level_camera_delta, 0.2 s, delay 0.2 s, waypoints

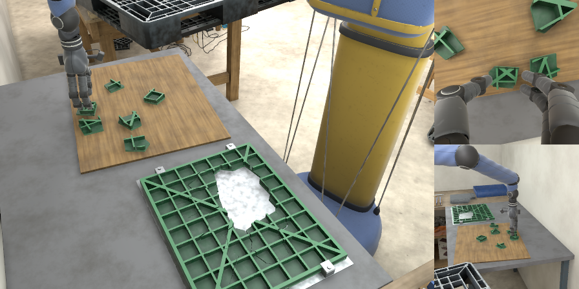R -427 690 1041, 0 100 0, 9 0 -100, 58, tips 0 -41 177, 15 40 178, -15 40 178. Base. Camera 754, 0 65 76, 100 0 0

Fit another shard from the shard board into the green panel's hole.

R501504500500499500499t500501500i500500500m500499500 B500501500
